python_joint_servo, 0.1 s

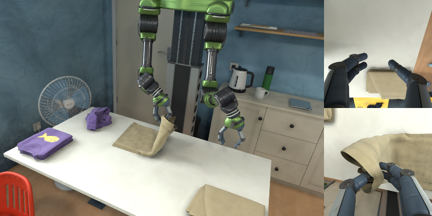R joints -28 15 101 47 -89 119, 488 110 197, 4 22 -97, 13 -97 -21, 0, tips 0 -8 141, 12 9 145, -12 10 145. L joints 24 13 104 -34 -94 -129, 497 472 182, 0 0 -100, 9 100 0, 47, tips 0 32 146, 12 -32 147, -12 -32 147. Torso joints 678. Base. Camera 1528 537 798, -83 -35 -42, -42 90 7
right.servo_j([-0.481, 0.256, 1.761, 0.815, -1.545, 2.078])
right.gripper.move(0.000)
right.move_thumb(0.000, -0.008, 0.141)
right.move_index(0.012, 0.009, 0.145)
right.move_middle(-0.012, 0.010, 0.145)
left.servo_j([0.416, 0.233, 1.815, -0.599, -1.643, -2.243])
left.gripper.move(0.047)
left.move_thumb(0.000, 0.032, 0.146)
left.move_index(0.012, -0.032, 0.147)
left.move_middle(-0.012, -0.032, 0.147)
torso.move(0.678)
base.move(0.000, 0.000, 0.000)

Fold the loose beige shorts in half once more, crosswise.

right.servo_j([-0.357, 0.190, 1.836, 0.924, -1.577, 1.970])
right.move_thumb(0.000, 0.009, 0.132)
right.move_index(0.012, -0.006, 0.138)
right.move_middle(-0.012, -0.007, 0.137)
left.move_thumb(0.000, 0.033, 0.146)
left.move_index(0.012, -0.031, 0.146)
